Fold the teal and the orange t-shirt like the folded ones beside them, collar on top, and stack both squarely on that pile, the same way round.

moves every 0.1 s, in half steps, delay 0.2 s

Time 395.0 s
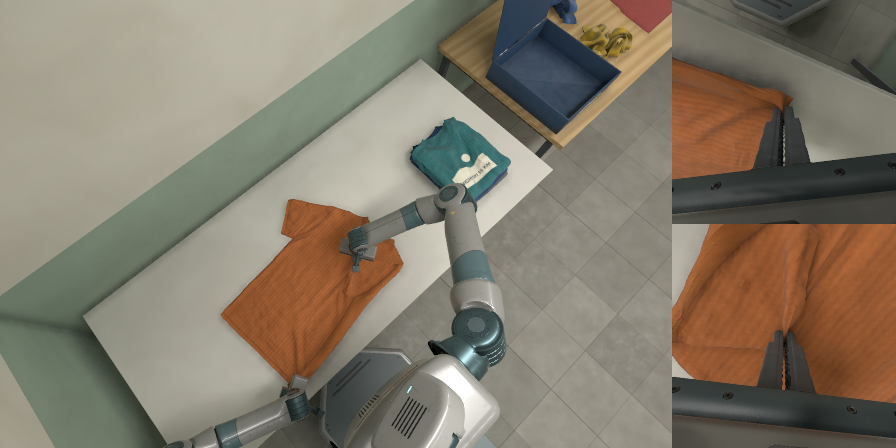C570 R514900357500600500404500528005e583785367 L454896242484597518468512406004e395799196

hold
hold
hold
R502498499500500500513
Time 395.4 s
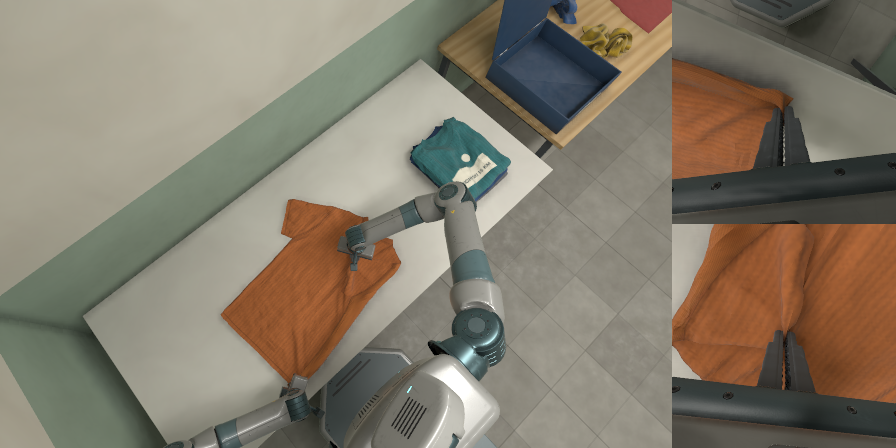C570 R512898358500600500404500528005e583784368 L454896242484597518468512406004e395799196

hold
hold
hold
R501498497500500500518
R501496497
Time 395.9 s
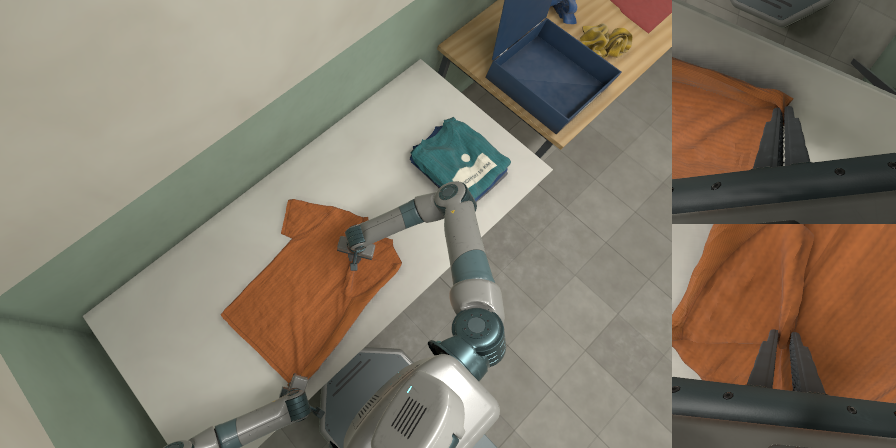C570 R512898358500600500404500528018e583784368 L454896242484597518468512406004e395799196

R501494497500500500508
R501490497
R501486497
R501484497
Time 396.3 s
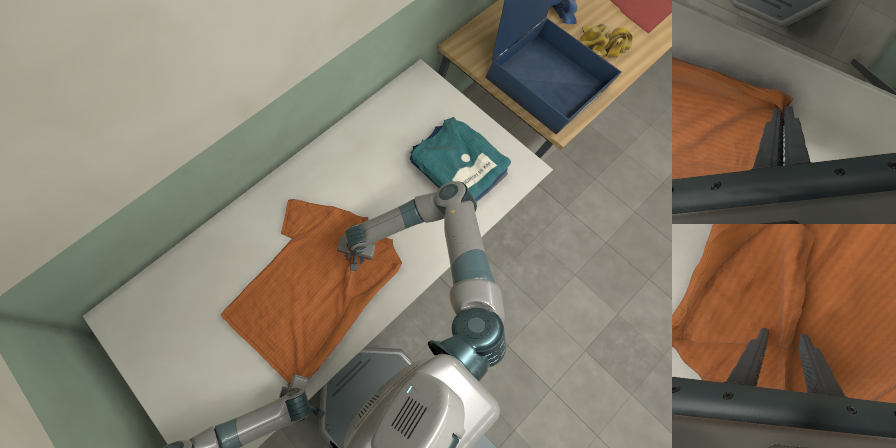C570 R512898358500600500404500528044e583784368 L454896242484597518468512406004e395799196

R501484497
R502488499
hold
hold
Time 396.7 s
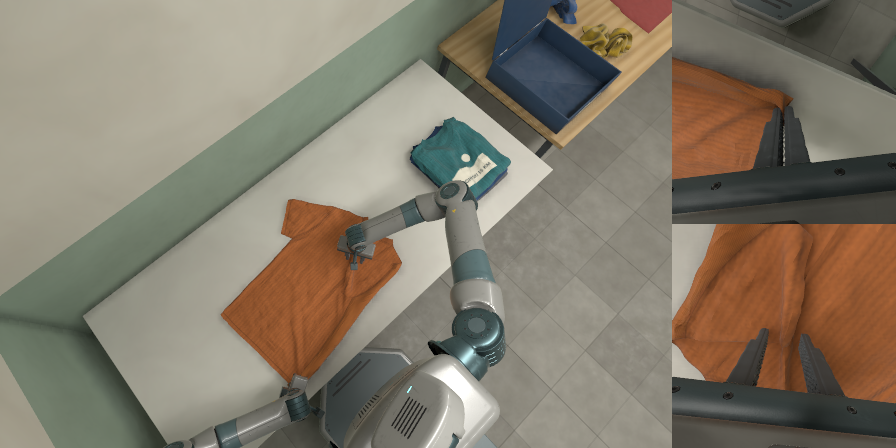C570 R512895358500600500404500528044e584783368 L454896242484597518468512406004e395799196

hold
R501498497501502502500
R504498498501504502500
R507498496501510502500
R511498499503516501500
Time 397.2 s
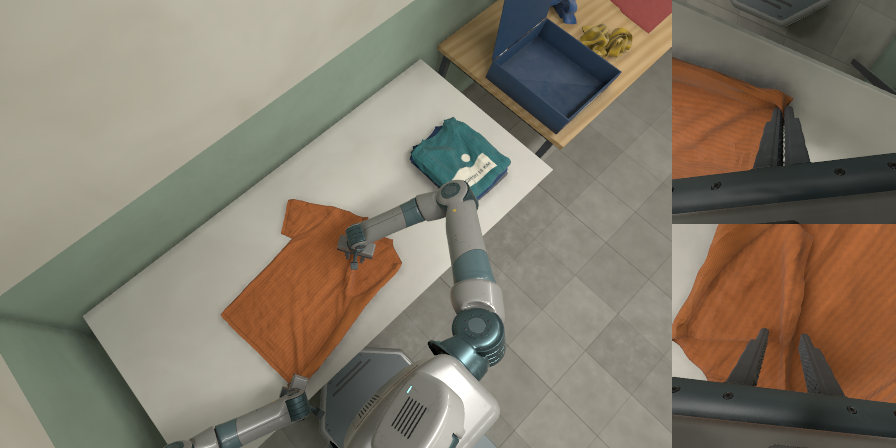C570 R512895358500600500404500528044e584782368 L454896242484597518468512406004e395799196

R514498497503524501500
R519498497503530501500
R521498497503538501500
R523498496503544501497
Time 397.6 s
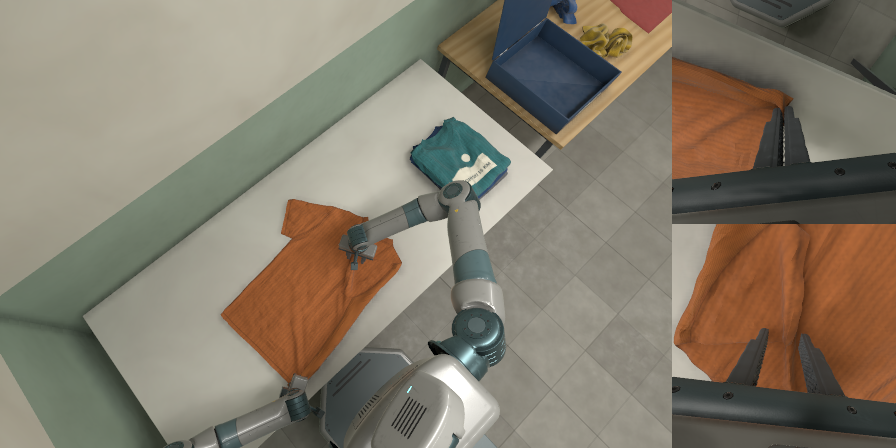C570 R514895358499600501406499535044e586783368 L454896242484597518468512406004e395799196

R525500495504546503500
R525500495504548503500
R526500497504548503500e524504494
R523500496504550503500
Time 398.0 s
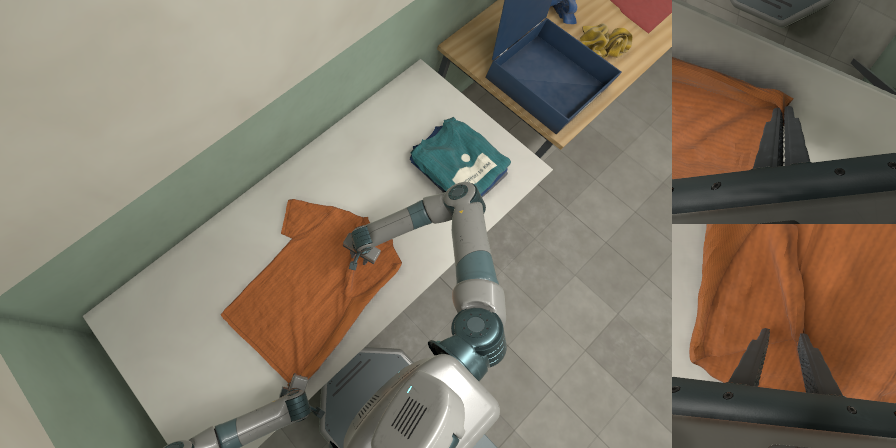C570 R517895357499600503417498556041e590784367 L454896242484597518468512406004e395799196

R523500496504550503500
R521500497504548503500
R522502495504548503500
R520502496504548503497
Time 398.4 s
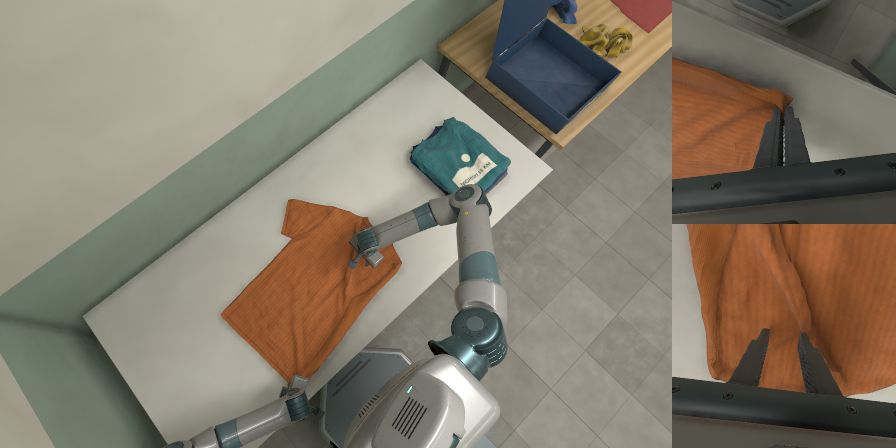C570 R521895357499600505436495576041e594785366 L454896242484597518468512406004e395799196

R518502495504550503500
R519502497504550503500
R519502497504548503500
R519504497503548501500
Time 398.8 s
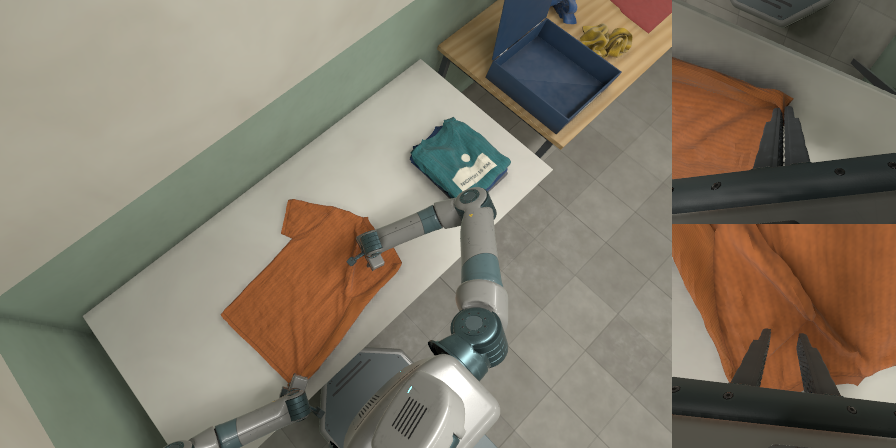C570 R524896357499600507459493591038e598787364 L454896242484597518468512406004e395799196

R516508496503546501500
R515514494503544501500
R513518495504538503500e501514493
R511520496504534503500
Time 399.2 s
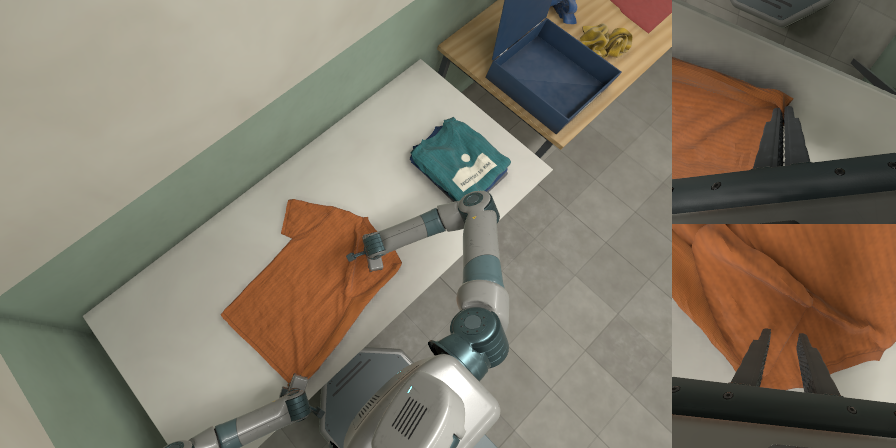C570 R527897356500600509485491598038e601789363 L454896242484597518468512406004e395799196

R507520496503528501500
R505516497503522501500
R505512497501516502500
R505508497500510500500
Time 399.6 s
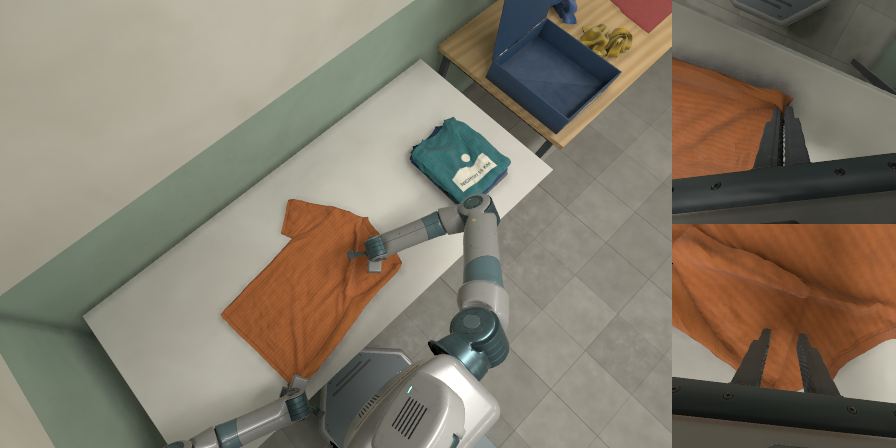C570 R529900356501599510506490599038e601791361 L454896242484597518468512406004e395799196

R504502498500506500500
R501500497
hold
hold
